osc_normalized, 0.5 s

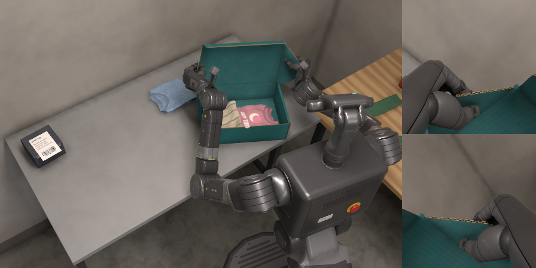R 553 -191 255, 92 24 -31, 25 -97 1, 0, tips 15 39 124, 18 52 125, 4 53 125, -12 52 120, -29 51 109. L 640 151 262, 76 -57 -30, -60 -80 0, 0, tips 15 -38 124, 20 -50 125, 4 -50 124, -12 -49 122, -28 -49 109. Base. Camera -538 682 1560, 54 -26 -80, -39 -92 3

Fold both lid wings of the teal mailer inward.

[0.077, -0.044, -0.005, 0.000, 0.003, -0.072, 1.00, 0.000, 0.000, 0.000, -0.003, 0.006, 0.003, 0.000, 0.000, 0.000, 0.000, 0.000, 0.000, 0.000, 0.000, 0.000, -0.062, -0.089, 0.000, 0.010, 0.001, 0.207, 1.00, 0.000, 0.000, 0.000, 0.000, 0.000, 0.000, 0.000, 0.000, 0.000, 0.000, 0.000, 0.000, 0.000, 0.000, 0.000, 0.000, 0.000, 0.000]
